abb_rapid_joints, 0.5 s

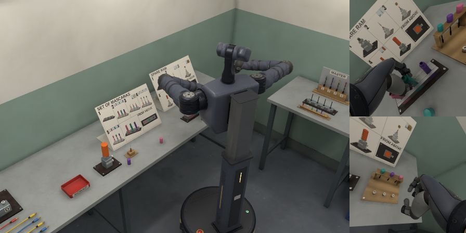R joints 81 75 -94 110 56 -51 48, 537 -362 173, 0 0 -100, 100 0 0, 11, tips 18 29 106, 18 65 108, 6 43 74, -10 40 66, -22 39 60. L joints 84 0 -116 93 43 -76 116, 504 -78 78, 4 -2 -100, -99 -10 -4, 13, tips 15 -33 123, 24 -60 124, 6 -62 125, -10 -43 56, -22 -42 51. Torso joints 726. Base. Camera -1287 996 1494, 72 -36 -59, -45 -89 0
T_ROB_R: MoveAbsJ [81.0,74.7,-93.8,109.9,56.1,-51.2,48.1], vmax, fine, tool0;
T_ROB_R: g_MoveTo 10.7;
T_ROB_R: Set_thumb [17.5,28.7,106.2];
T_ROB_R: Set_index [17.8,65.3,108.1];
T_ROB_R: Set_middle [6.1,43.4,74.4];
T_ROB_R: Set_ring [-9.7,40.2,66.1];
T_ROB_R: Set_little [-21.7,38.7,59.7];
T_ROB_L: MoveAbsJ [84.5,0.5,-116.2,92.9,42.6,-75.8,116.0], vmax, fine, tool0;
T_ROB_L: g_MoveTo 13.0;
T_ROB_L: Set_thumb [14.6,-33.1,123.5];
T_ROB_L: Set_index [23.7,-60.3,124.2];
T_ROB_L: Set_middle [6.5,-61.8,124.6];
T_ROB_L: Set_ring [-10.1,-43.1,55.9];
T_ROB_L: Set_little [-22.1,-42.1,50.8];
Set_torso [726.1];
Set_base [0.0,0.0,0.0];

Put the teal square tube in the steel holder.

T_ROB_R: MoveAbsJ [81.1,74.7,-93.8,110.0,56.2,-51.2,48.0], vmax, fine, tool0;
T_ROB_R: Set_thumb [18.1,28.9,106.9];
T_ROB_R: Set_index [17.8,65.4,108.2];
T_ROB_R: Set_middle [6.0,42.8,73.9];
T_ROB_R: Set_ring [-9.7,40.3,65.7];
T_ROB_R: Set_little [-21.5,38.6,59.7];
T_ROB_L: MoveAbsJ [83.1,-0.2,-117.0,91.6,41.3,-75.6,116.4], vmax, fine, tool0;
T_ROB_L: g_MoveTo 0.0;
T_ROB_L: Set_thumb [15.6,-49.5,118.1];
T_ROB_L: Set_index [22.5,-52.8,121.7];
T_ROB_L: Set_middle [6.1,-52.9,120.7];
T_ROB_L: Set_ring [-10.2,-43.3,55.8];
T_ROB_L: Set_little [-21.7,-42.1,50.7];
